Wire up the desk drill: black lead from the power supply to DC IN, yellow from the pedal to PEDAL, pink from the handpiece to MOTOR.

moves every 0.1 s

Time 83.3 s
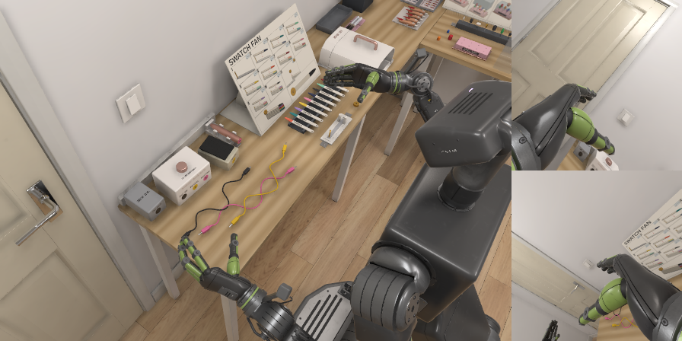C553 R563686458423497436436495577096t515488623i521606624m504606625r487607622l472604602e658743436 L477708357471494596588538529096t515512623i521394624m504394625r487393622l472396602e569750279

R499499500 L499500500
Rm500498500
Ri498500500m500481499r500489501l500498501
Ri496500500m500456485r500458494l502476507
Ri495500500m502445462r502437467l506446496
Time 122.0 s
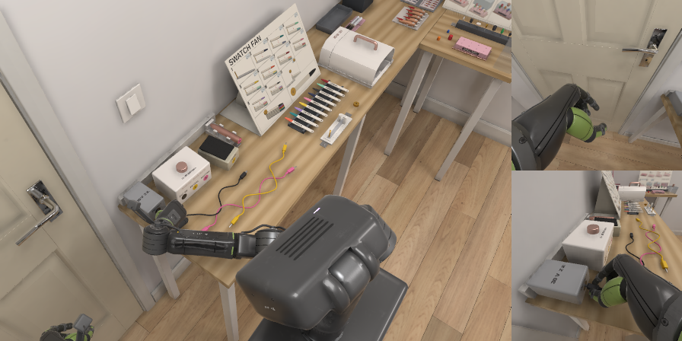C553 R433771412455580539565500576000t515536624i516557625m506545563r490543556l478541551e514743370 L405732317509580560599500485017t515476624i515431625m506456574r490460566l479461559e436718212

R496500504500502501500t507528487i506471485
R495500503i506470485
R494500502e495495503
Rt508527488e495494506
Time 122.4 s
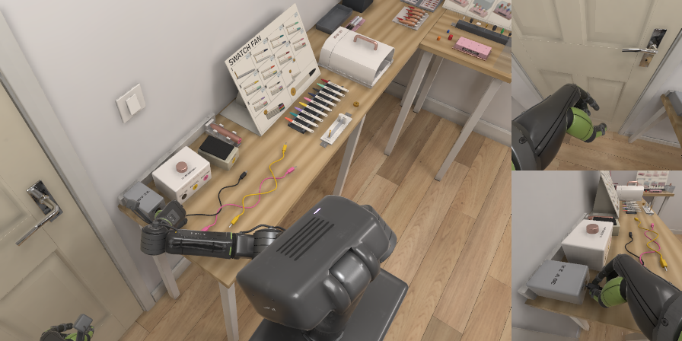C553 R433771412456580540567500574000t514537623i516558626m506545563r490543556l478541551e512742370 L406732317508580560599500485017t515476624i515431625m506456574r490460566l479461559e436718212

R495498503
R495498504
R496499505
hold
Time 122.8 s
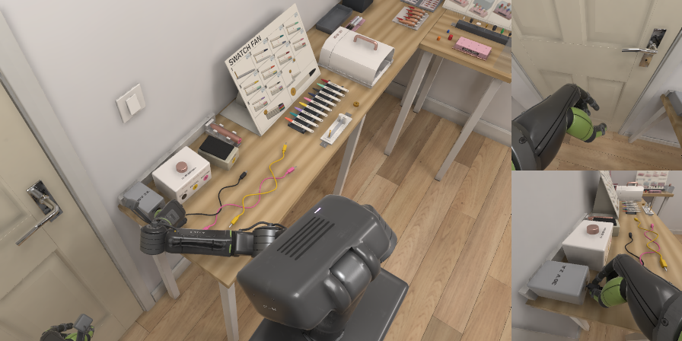C553 R433771412456580540567500574000t514537623i516558626m506545563r490543556l478541551e512741371 L406732317508580560599500485017t515476624i515431625m506456574r490460566l479461559e436718212

hold
hold
hold
R497499504
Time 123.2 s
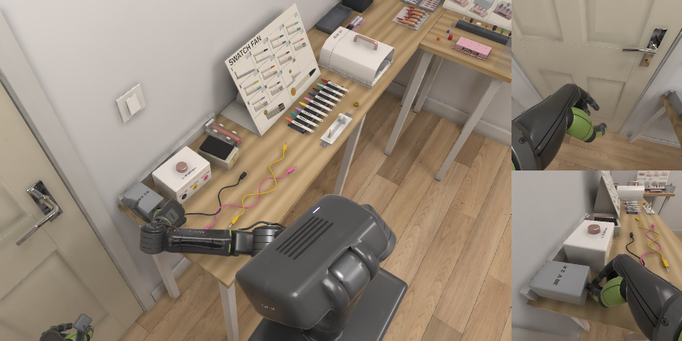C553 R432771413455580540567500574000t514537623i516558626m506545563r490543556l478541551e512741371 L405732317509580560599500486017t515476624i515431625m506456574r490460566l479461559e436718212

R496499505t509527488i507469484
R495499503
R494499502
R493499502
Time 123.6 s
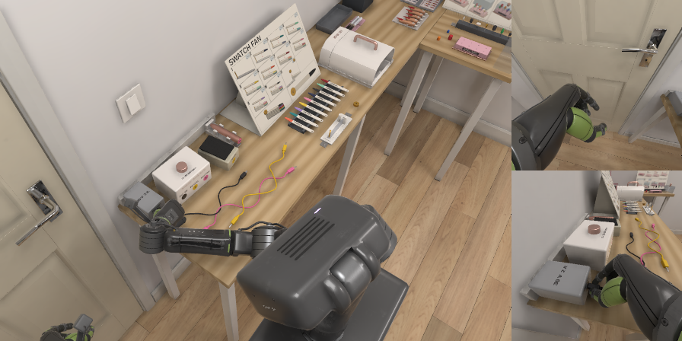C553 R432771413456580540567500574000t514538623i516558626m506545563r490543556l478541551e511740371 L406732317508580560599500485017t515476624i515431625m506456574r490460566l479461559e436718212

hold
R496499502500498501500
R499500501500496501500
R501500501501494501500
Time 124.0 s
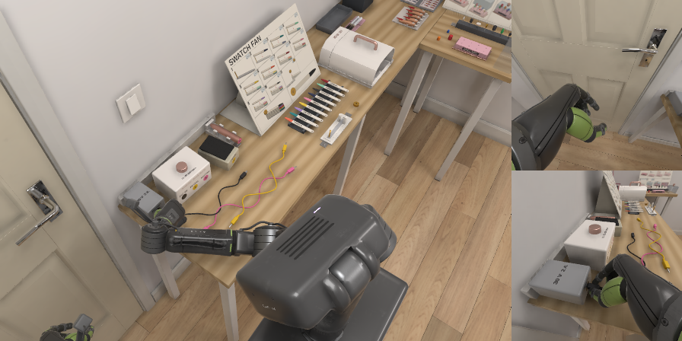C553 R432771412454580539565500576000t515537624i516558626m506545563r490543556l478541551e513741371 L405732317509580560599500485017t515476624i515431625m506456574r490460566l479461559e436718212

R503500501500494501500e512505508
R503499501500496500500
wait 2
Rt506521491i505477489
Rt502507498i501492497
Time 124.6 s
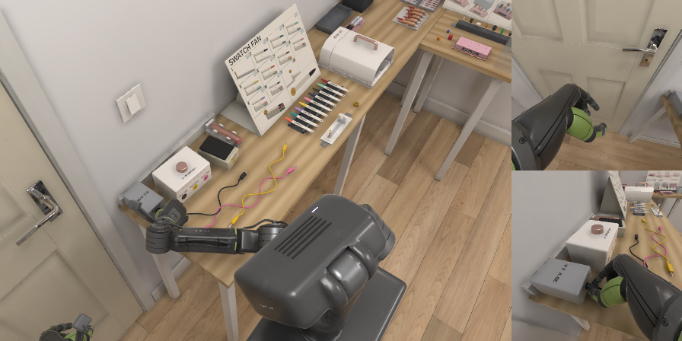C553 R433771412453580537561499579000t517536624i516557625m506545563r490543556l478541551e516742373 L405732317509580560599500486017t515476624i515431625m506456574r490460566l479461559e436718212

Rt500499500i500501500
Rt500497500i500503500
Rt500496500i499505500
Rt500491500i499510500m500500502r500499502l500500503
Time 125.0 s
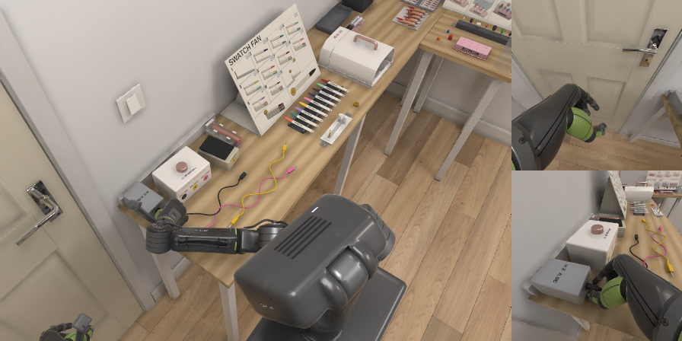C553 R433771413453580537561500579006t516532624i516561625m506545563r490543556l478542551e516742373 L405732317509580560599500486017t515476624i515431625m506456574r490460566l479461559e436718212

Rt499492500i499508500m500499507r500498506l500499503
Rt499495500m500499505r500499504l501498506
Rt499499500i500501500m500498505l500499503
Ri500499500m500499504r500500502l500500503
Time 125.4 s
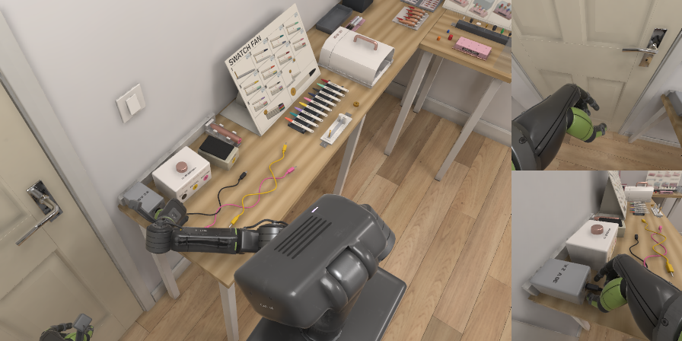C553 R433771413453580537561500579015t515526624i515568626m506543569r490541561l478540556e516742373 L405732317509580560599500485017t515476624i515431625m506456574r490460566l479461559e436718212

Rl500500502
R502497499r500500502
R503494498t500498500i500501500m500501502r500500502
R507488497r500500502l501500501
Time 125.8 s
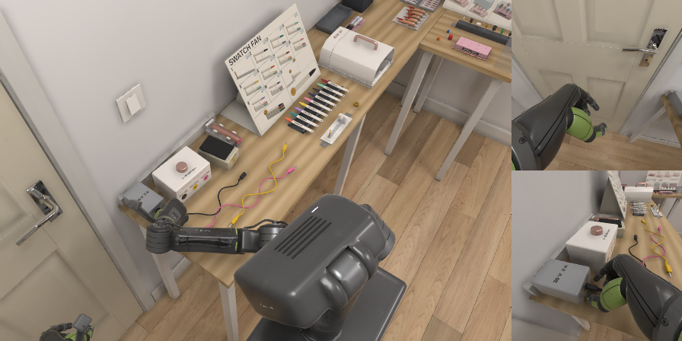C553 R433769412453580537561500579015t515525624i515568626m506543573r490541564l478540558e516743373 L405732317509580560599500486017t515476624i515431625m506456574r490460566l479461559e436718212

R511482495m500501502r500500502
R515478493500498500500
R517476492500495500500r500499501l500499501
R519477495500491500500
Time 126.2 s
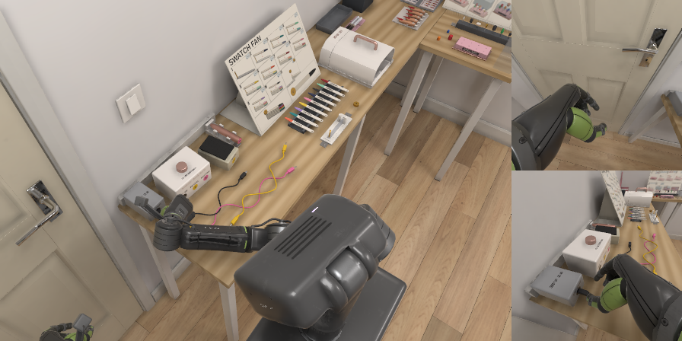C553 R440760409451580534557500582017t515524624i515569626m506543574r490541565l478539559e521744375 L405732317509580560599500485017t515476624i515431625m506456574r490460566l479461559e436718212

R520480497500487500500r500499501e526504518
R520482500500484500500e530502521
R519484501499483500500e531501520
R519484501499482500500e532499519
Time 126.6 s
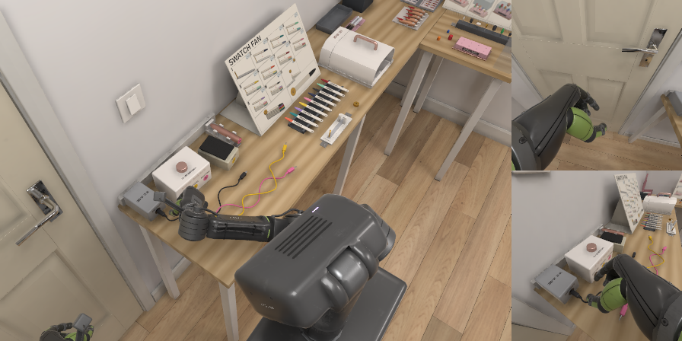C553 R447754408445580523539500592017t515524624i515569626m506543574r490540566l478539560e533745383 L405732317509580560599500485017t515476624i515431625m506456574r490460566l479461559e436718212

R519485501500482500500e533497519
R519484501500482501500e533495519
R518484501500482500500e533493519
R518484501500482500500e533490519
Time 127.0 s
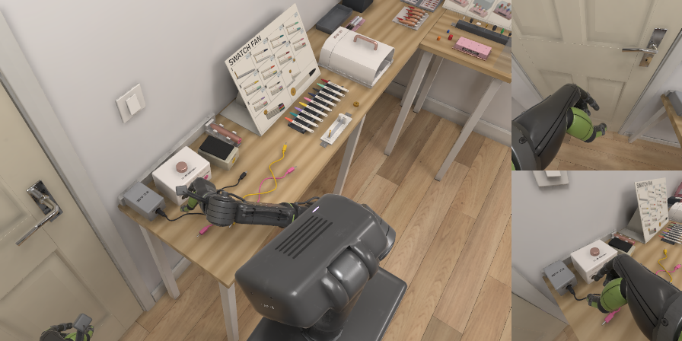C553 R455746407440580506509500600017t515524624i515569626m506543574r490540566l478539560e547743391 L405732317509580560599500485017t515476624i515431625m506456574r490460566l479461559e436718212

R518484502500482500500
R519484501500482500500
R519483501500482501500
R518484501499482500500
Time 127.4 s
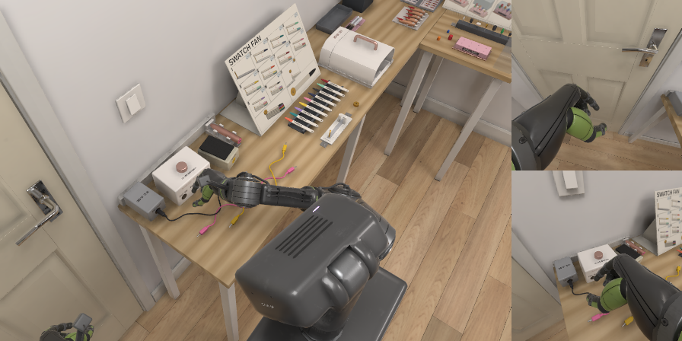C553 R463740407441580489482500598017t515524624i515569626m506543574r490540566l478539560e562737399 L405732317509580560599500485017t515476624i515431625m506456574r490460566l479461559e436718212

R517484501499482500500
R516485501500484500500
R515487500500486500500e528476513
R511490500500490501500e521480509
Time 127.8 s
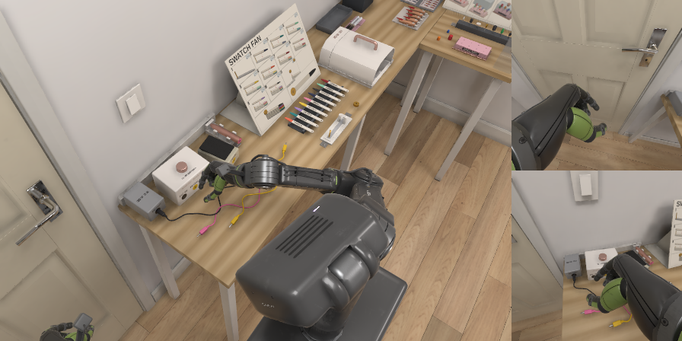C553 R469734407445580476460500592017t515524624i515569626m506543574r490540566l478539560e575727405 L405732317509580560599500485017t515476624i515431625m506456574r490460566l479461559e436718212

R507493500500493501500
hold
hold
hold
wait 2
